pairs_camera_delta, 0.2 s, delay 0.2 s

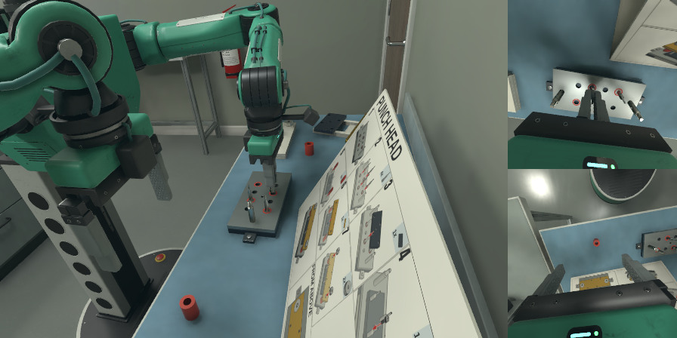R -141 65 382, 12 83 54, 25 -55 79, 110. L 38 22 686, 12 83 54, -27 55 -79, 6. Base. Camera 454, -13 -83 -54

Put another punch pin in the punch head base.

R: position x=+0 y=+0 z=+0 | L: position x=+1 y=+0 z=+2 rotation rx=-0.1 ry=+0.0 rz=+0.0 grip=-6 | base forward=+0 left=+0 turn_left=+0.0
